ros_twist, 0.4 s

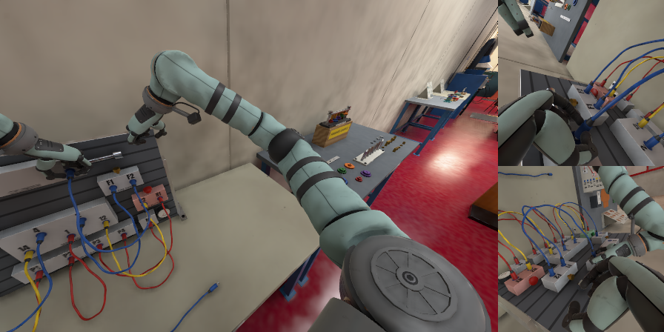R 589 -102 426, 57 -14 -81, 0 98 -17, 13, tips 14 21 91, 14 57 92, 5 36 62. L 637 89 354, 29 20 -93, -14 98 17, 6, tips 15 -26 90, 16 -51 92, 6 -38 53. Base. Head -38 31. Camera 109 -55 637, 63 -52 -57, -61 -79 5

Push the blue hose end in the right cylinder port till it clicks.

right_twist: {linear: {x: -0.002, y: -0.001, z: 0.001}, angular: {x: 0.00, y: 0.00, z: 0.00}}
right_gripper: {position: 0.013}
right_thumb: {thumb_x: 0.000, thumb_y: 0.000, thumb_z: 0.000}
right_index: {index_x: 0.000, index_y: 0.000, index_z: 0.000}
right_middle: {middle_x: 0.000, middle_y: 0.000, middle_z: 0.000}
left_twist: {linear: {x: -0.024, y: -0.003, z: 0.002}, angular: {x: -0.26, y: -0.45, z: -0.24}}
left_gripper: {position: 0.011}
left_thumb: {thumb_x: -0.003, thumb_y: 0.002, thumb_z: -0.001}
left_index: {index_x: -0.002, index_y: -0.011, index_z: -0.001}
left_middle: {middle_x: 0.000, middle_y: 0.002, middle_z: 0.019}
cmd_vel: {linear: {x: 0.000, y: 0.000}, angular: {z: 0.000}}
head: {pan: 0.00, tilt: 0.00}
